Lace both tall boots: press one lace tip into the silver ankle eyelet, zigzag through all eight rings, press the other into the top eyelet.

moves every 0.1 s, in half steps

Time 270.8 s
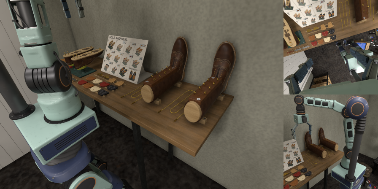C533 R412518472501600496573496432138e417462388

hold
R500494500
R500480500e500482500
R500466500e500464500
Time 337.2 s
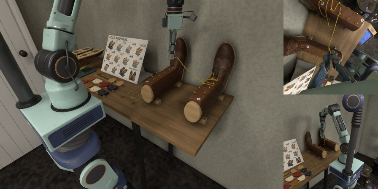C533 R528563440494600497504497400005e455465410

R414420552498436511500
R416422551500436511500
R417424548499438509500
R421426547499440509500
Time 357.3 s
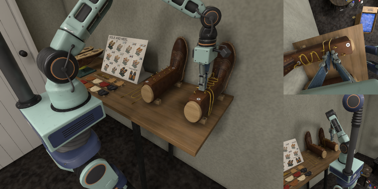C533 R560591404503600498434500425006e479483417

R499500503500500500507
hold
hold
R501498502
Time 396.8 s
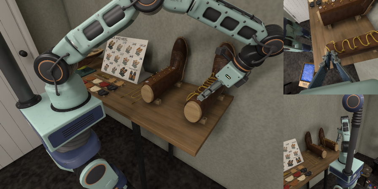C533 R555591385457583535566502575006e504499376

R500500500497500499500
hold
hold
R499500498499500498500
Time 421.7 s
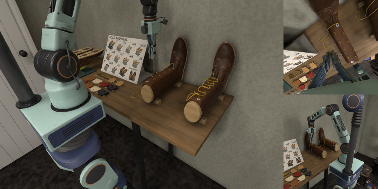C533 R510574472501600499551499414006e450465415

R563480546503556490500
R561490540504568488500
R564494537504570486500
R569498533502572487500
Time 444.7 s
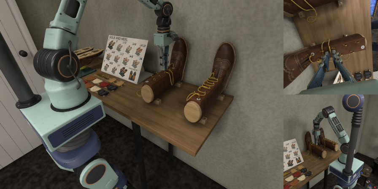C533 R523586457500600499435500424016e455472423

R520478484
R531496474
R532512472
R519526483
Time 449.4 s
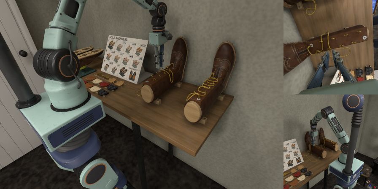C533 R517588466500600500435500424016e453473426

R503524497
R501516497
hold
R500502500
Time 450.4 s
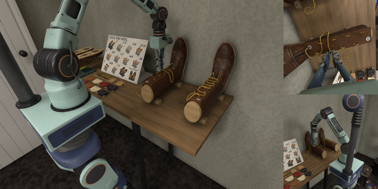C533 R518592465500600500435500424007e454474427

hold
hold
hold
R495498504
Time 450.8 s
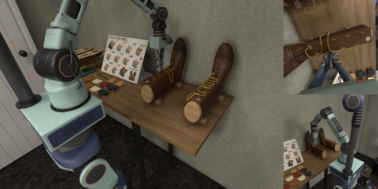C533 R518592465500600500435500424006e454474427

R486494514
R472488523500496500500
R459480527500488500500
R444466528500468500500
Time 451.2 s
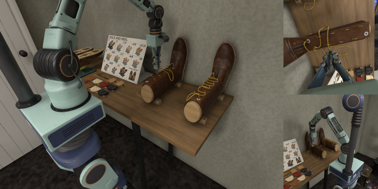C533 R512589469500600500438500422006e450472426

R432450524500440500500
R422438519498420501500
R417432519498412501500
R417432519498410501500
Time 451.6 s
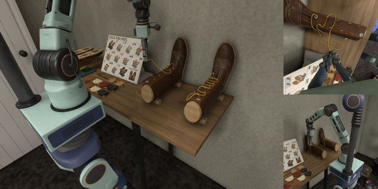C533 R496577474501600500488500401006e442464417

R417432519498410501500
R418432520499410503500
R422434519499414503500
R434444517501426502500
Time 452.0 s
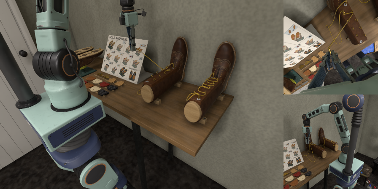C533 R480563478500600499546499411006e436459407

R453460512500444500500
R478482504500456500500
R503502497498460501500
R528522488501452502500
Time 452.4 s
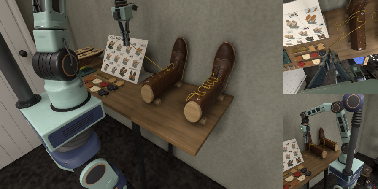C533 R472557479500600499581499441006e435458405

R550540478501432502500
R564552471500418500500
R570556471499412498500
R572556470499410498500e533512516
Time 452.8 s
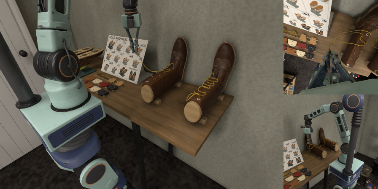C533 R483565475499600500599501487006e442459407

R570554469501408497500
R571556466501408497500
R571554466499410498500
R566544466499426498500
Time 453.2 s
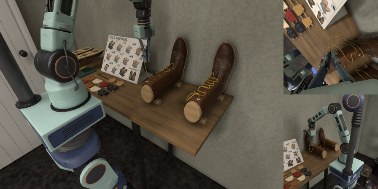C533 R501579467500600499580501560006e452463410

R561532463499454498500
R556522459499478498500
R554516455
R545510461
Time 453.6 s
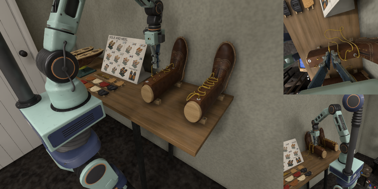C533 R513585458500600499565501576006e459466408

R534506471
R519504483
hold
hold
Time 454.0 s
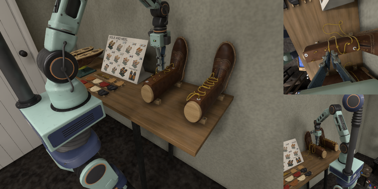C533 R518586454500600499565500576006e462466407

hold
hold
hold
hold
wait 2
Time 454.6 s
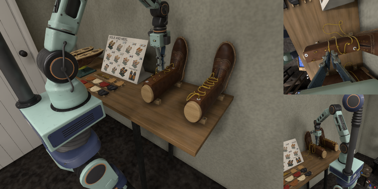C533 R518586454500600499565500576006e462466407

R503510501503500501500
R503520501
R500526500
R499522503
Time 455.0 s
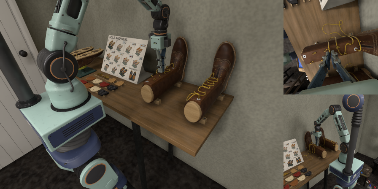C533 R519590454500600500565500576006e463467408

R499514503
R498504501500500500510
R498500501500500500507
R500500500
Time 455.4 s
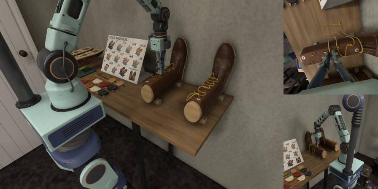C533 R518591454500600500565500576009e464468409

hold
R500496500
R501478497
R501460497500500500503
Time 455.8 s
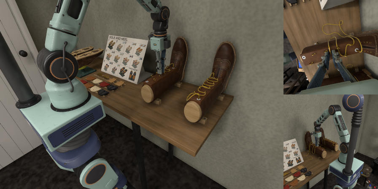C533 R519590454500600500565500576013e463467408

R492462507
R479478518
R470496528
R468512528
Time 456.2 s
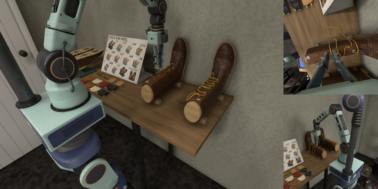C533 R515584457500600500565500576016e460465407

R483528517
R497536503
R505532496
R505524496
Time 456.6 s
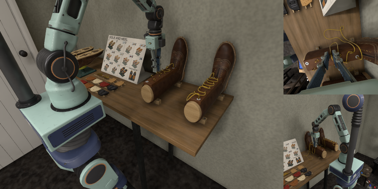C533 R512590459500600500565500576016e461467410

hold
R500502500
hold
R500502500
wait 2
R500502500500500500484
hold
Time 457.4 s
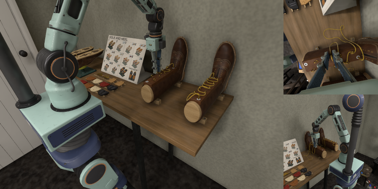C533 R513592459500600500565500576016e462468411

hold
hold
hold
hold
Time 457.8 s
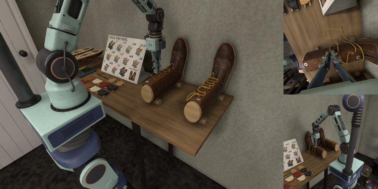C533 R513592459500600500565500576006e462468411

R503496501504500505500
R505490502510500511500
R509484501517500517500
R511480500521500522500
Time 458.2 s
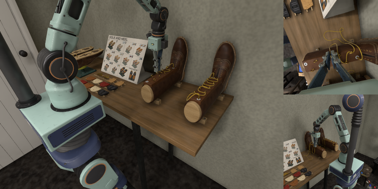C533 R514590459492599507565500576006e465468407

R514482497519500523500
R514490493514500516500
R516498490
R517504488503500501500
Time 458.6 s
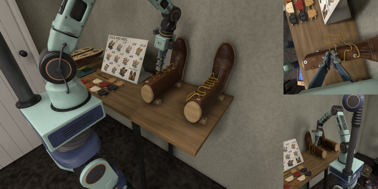C533 R517588458480597517566500575006e472470402

R518508485
R518508485
R514508486494500494500e494502513
R509508490483500483500
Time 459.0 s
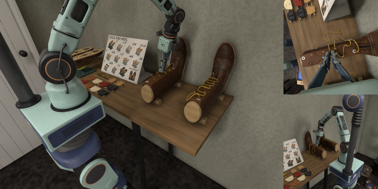C533 R521590455482597516566500575006e473471402

R503508497479500476500
R502506499481500477500
R502504499488500485500
hold
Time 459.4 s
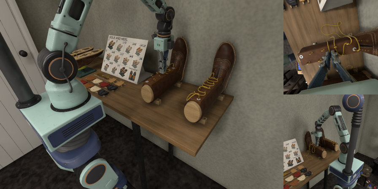C533 R521591454497600503565500576006e466469408

R502500499499500498510
R502500499500500500507
hold
hold
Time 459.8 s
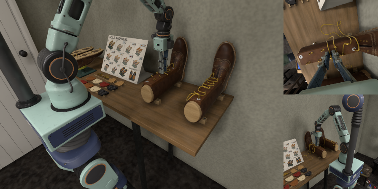C533 R521591455498600503565499576013e466469408

R499492498498500501500
R496474499495500498500
R503464497496500495503
R512472487
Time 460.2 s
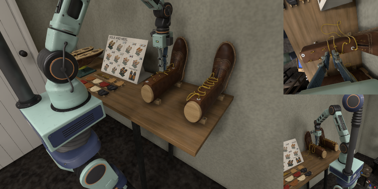C533 R521586454499600501565500576013e464468408

R526490478
R533506473
R524518479
R510524492
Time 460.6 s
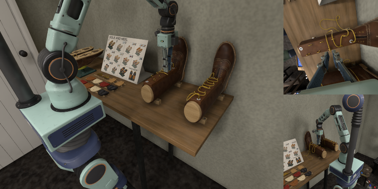C533 R527587449499600501565500576016e466468406

R498526501
R497524503
R496516501
R498508501
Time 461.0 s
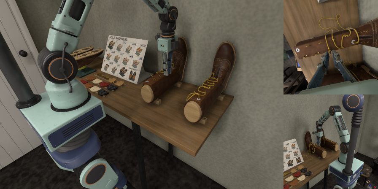C533 R527592450499600501565500576016e468470408

hold
hold
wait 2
R500500500500500500484
hold
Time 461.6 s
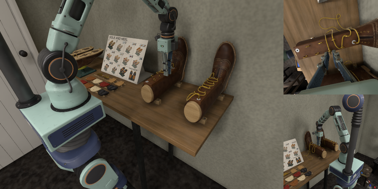C533 R527592450499600501565500576015e468470408

hold
hold
hold
hold
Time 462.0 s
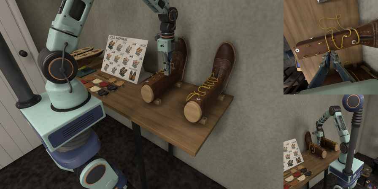C533 R527592450499600501565500576006e468470408

R505498496
R515496488
R526488476500504500500
R533480463500508500500
